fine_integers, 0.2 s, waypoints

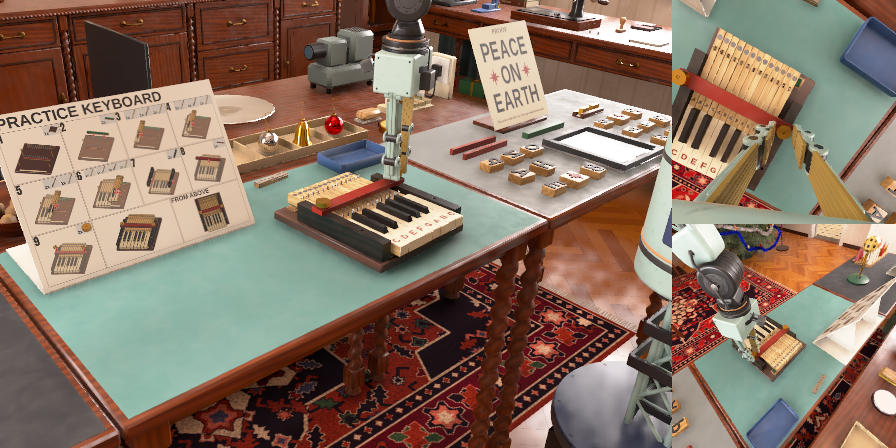R 476 -498 100, 0 0 -100, -92 -40 0, 34. Base. Camera 1451 386 624, -60 -66 -45, -75 66 3
47565,-49813,9985,-26285,17143,29,3415,0,0,0

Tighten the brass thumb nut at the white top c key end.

47577,-49816,9936,-28972,12067,22,3418,-17,2,2
